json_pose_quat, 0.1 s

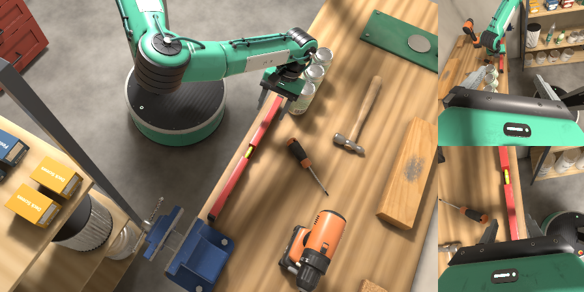R 587 -315 104, 2 -42 -91, -100 -2 -1, 60. L 494 9 366, 0 -85 -53, -95 16 -25, 110. Camera 655 -833 937, -16 37 -91, 87 49 5
{"right": {"position": [0.587, -0.315, 0.104], "rotation": [0.147, 0.697, -0.684, 0.161], "gripper": 0.060}, "left": {"position": [0.494, 0.009, 0.366], "rotation": [0.289, 0.516, -0.705, 0.391], "gripper": 0.110}}

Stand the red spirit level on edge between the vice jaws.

{"right": {"position": [0.587, -0.325, 0.081], "rotation": [0.148, 0.695, -0.685, 0.160]}, "left": {"position": [0.494, 0.010, 0.366]}}
